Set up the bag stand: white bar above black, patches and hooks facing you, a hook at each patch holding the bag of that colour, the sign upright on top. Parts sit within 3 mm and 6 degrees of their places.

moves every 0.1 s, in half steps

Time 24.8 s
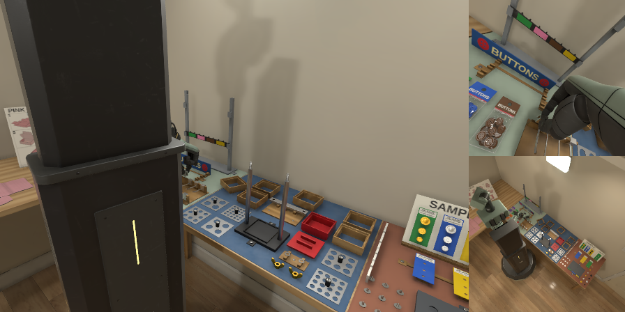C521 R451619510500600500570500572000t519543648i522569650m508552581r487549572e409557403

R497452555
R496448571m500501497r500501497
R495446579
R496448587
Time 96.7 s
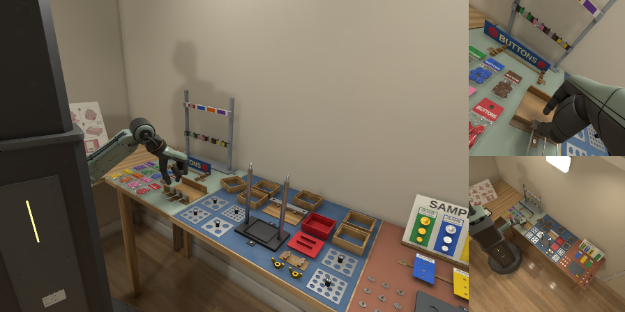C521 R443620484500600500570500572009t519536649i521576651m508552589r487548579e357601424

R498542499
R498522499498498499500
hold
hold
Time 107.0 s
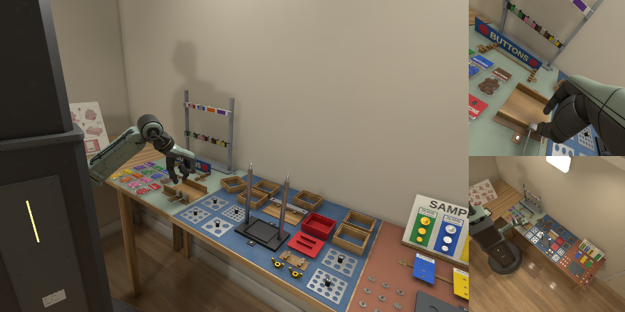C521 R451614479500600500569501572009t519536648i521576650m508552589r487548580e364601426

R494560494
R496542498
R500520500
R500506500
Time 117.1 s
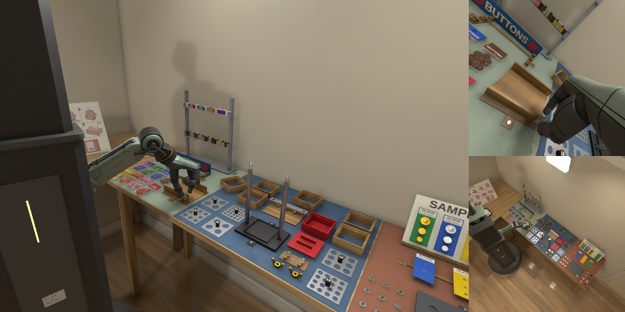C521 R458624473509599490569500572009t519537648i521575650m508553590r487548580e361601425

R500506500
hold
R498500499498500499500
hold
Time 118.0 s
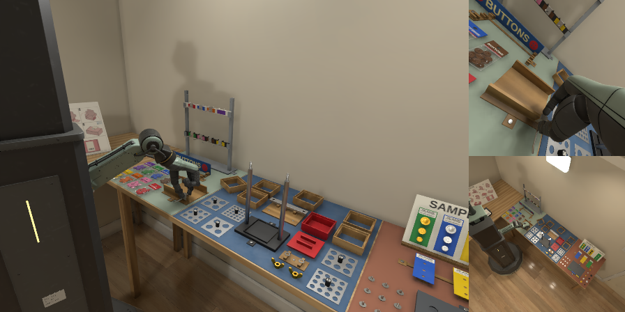C521 R458626472510599490569500572004t519540648i521573650m508553590r487548580e360601424

Rt500503500i500496500
Rt500503500
Rt500499500i500496500
Rt500501500i500499500
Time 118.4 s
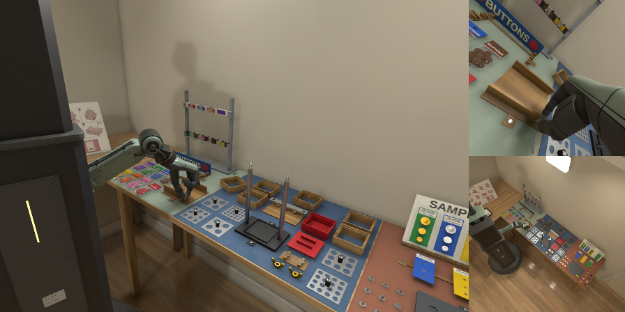C521 R458626472510599490569500572002t519540649i521570650m508553590r487548580e360601424

Rt501505498i501495498m500500499r500500499
R500500500t501511497i501491497m500499496r500500496
R500496500t501513496i502489496
R500480500m500500496r500500496
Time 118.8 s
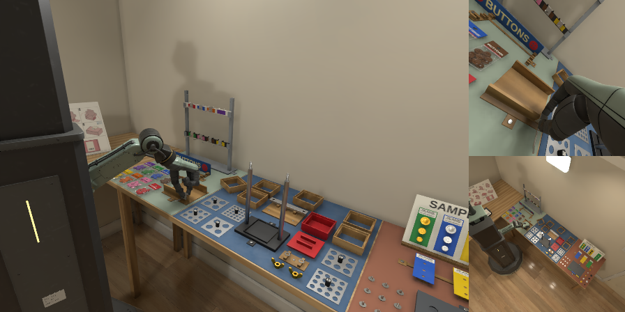C521 R457625472510599490569501572000t519542648i522569650m508552586r487548576e360601425

R501464503m500500496r500500497
R503454506m500500496r500500497
R507446513m500500496r500501497
R511432526
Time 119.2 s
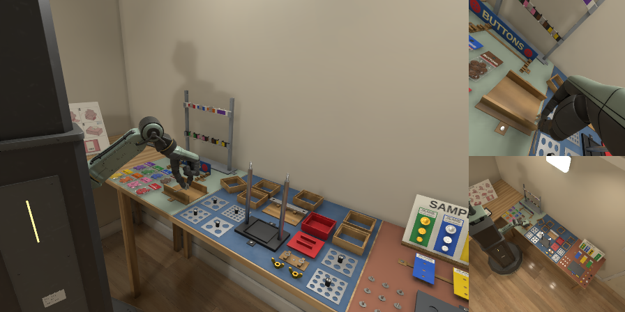C521 R458614475510599490569500572000t519542648i522569650m508552581r487549572e365600427

R516422538m500500496r500501497
R519418549
R520420554m500500497r500501497
R521420557
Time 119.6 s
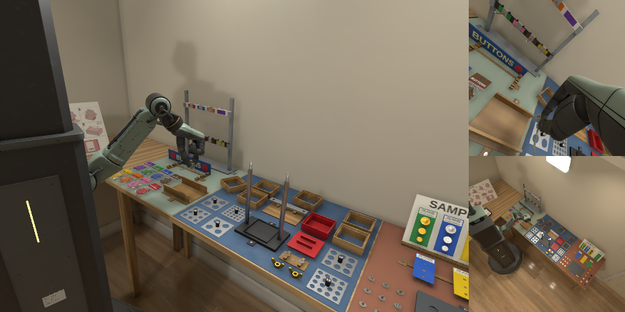C521 R463596486510599490570500572000t519542648i522569650m508553577r487550569e380596436

R520424559t502511497m500501498r500501498
R521426562
R523428563499500502500
R524430565
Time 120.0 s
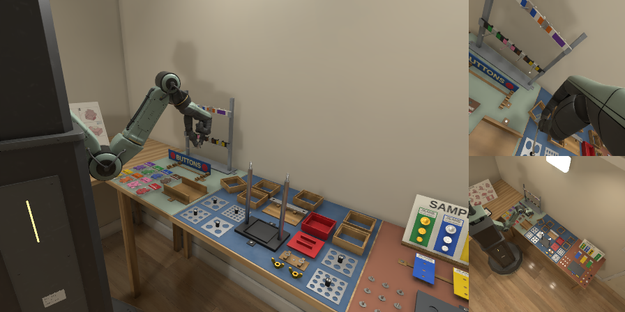C521 R467581498509599489570501572000t520542648i522569650m508554576r487551567e395587448

R523432570
R523434570
R523436570
R524438572
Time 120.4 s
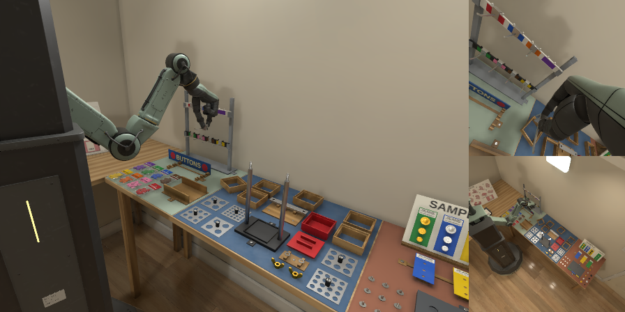C521 R473565516509599489570502572000t520542648i522569650m508554576r487551567e406575462

R527442576
R528446579
R528448579
R528452582
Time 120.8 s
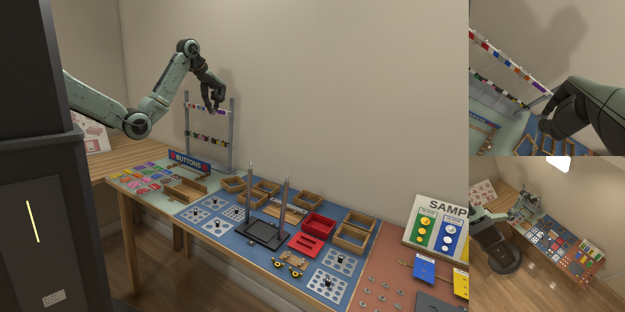C521 R479554531508599488570502572000t520542648i522569650m508554576r487551567e413560475

R529460584501500498500
R529472580
R529486573
R523502554
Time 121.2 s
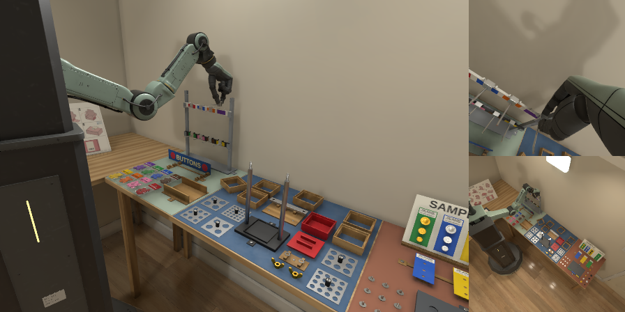C521 R486548551508599488570503572000t520542648i522569650m508554576r487551567e416545485

R515514531
R508512514
R504506502
hold
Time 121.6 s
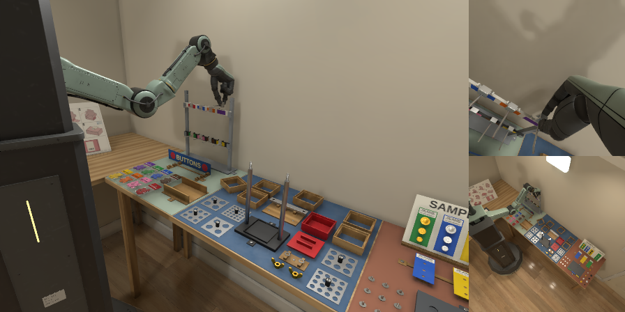C521 R487550553509599488570502572000t520542648i522569650m508554576r487551567e416543486

hold
R500512500
R501524503500502500500
R501528503
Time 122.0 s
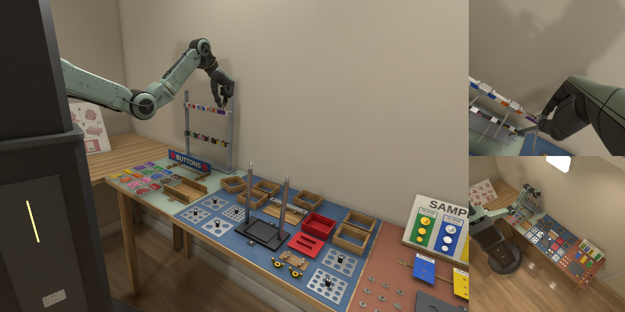C521 R487552554509599489570502571000t520542648i522569650m508554576r487551567e415545486

R499526502
R500524500
R501524498
R504514497
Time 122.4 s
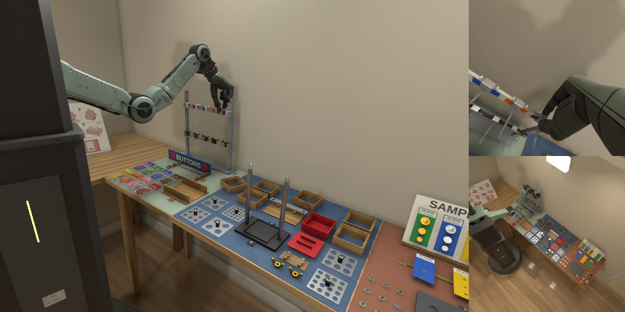C521 R487557554509599488570502571000t520542648i522569650m508554576r487551567e414548485

R504504497502502501500
hold
hold
R505504496
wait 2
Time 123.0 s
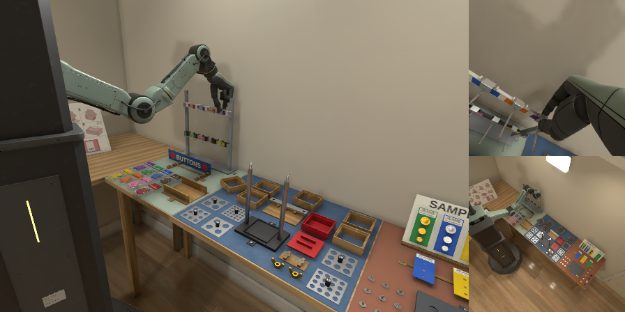C521 R487558554510599489570501571000t520542648i522569650m508554576r486551567e414548485

R501500498500500500500
hold
R503500499
hold
R501500498500500500500
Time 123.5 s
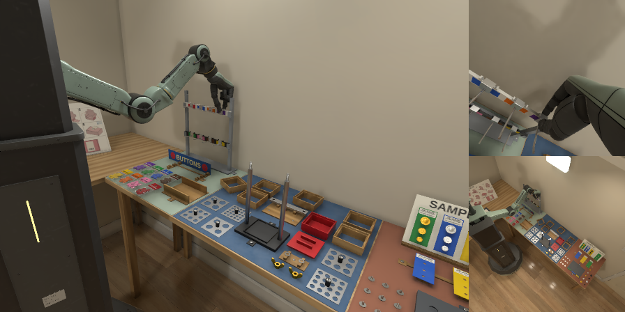C521 R487558554510599488570501571000t520542648i522569650m508554576r486551567e414548485

hold
hold
hold
R500500500
hold
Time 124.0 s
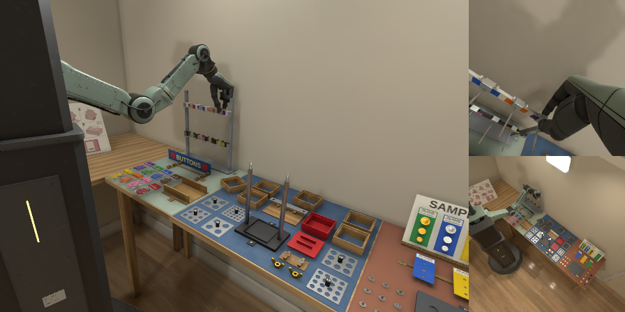C521 R487558554510599488570501571000t520542648i522569650m508554576r486551567e414548485

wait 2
Rt502509497i501492497r500501500
Rt501503499i501497499
Rt500499500i500501500r500499500
Rr500499500
Rt500499500
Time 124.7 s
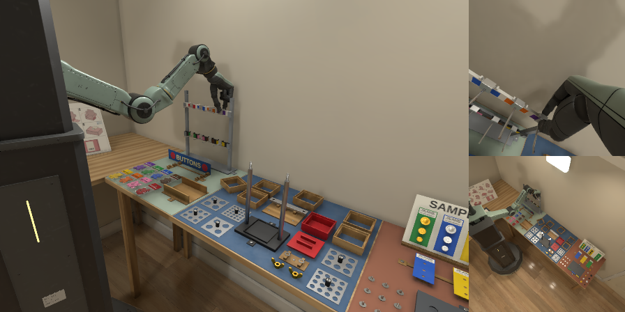C521 R487558554510599488570501571002t519541648i522570650m508554576r486550567e414548485

Rt500499500i500501500
Rt500497500i499503500
hold
Ri500502500
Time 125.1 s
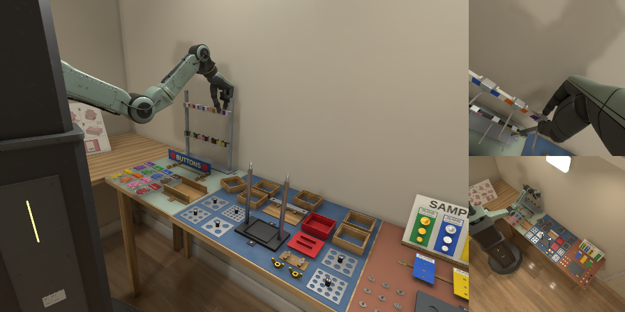C521 R487558554510599488570501571005t519539648i521572650m508554576r486550567e414548485

hold
R501498498r500501500
R502484496
R503468495501502503500
R491462491504502502500
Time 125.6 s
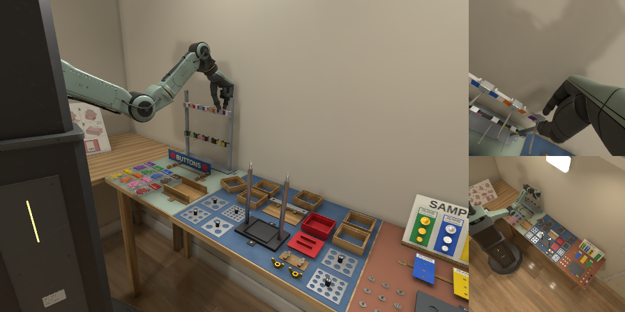C521 R487556554510599488570501571007t519538648i522573650m508554576r486551567e415546486

R478466486507500499500r500500501
R452476479509500496500i499501500m500499506r500498506
R432484474511500497500t500499500i499502500m500499505r500497508
R418498471511500497500m500499509r500497508
